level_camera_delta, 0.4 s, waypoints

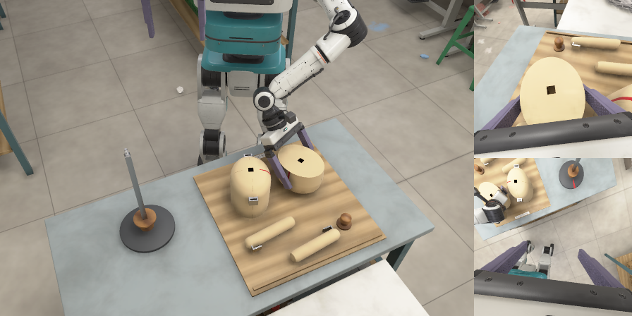R -161 650 1031, 0 100 0, -100 0 8, 128. L 202 1017 848, 47 79 -40, -65 0 -76, 128. Base. Camera 1078, 0 75 66, 100 0 0

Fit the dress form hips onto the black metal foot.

R500500500 L502508498499500500460 B500500500
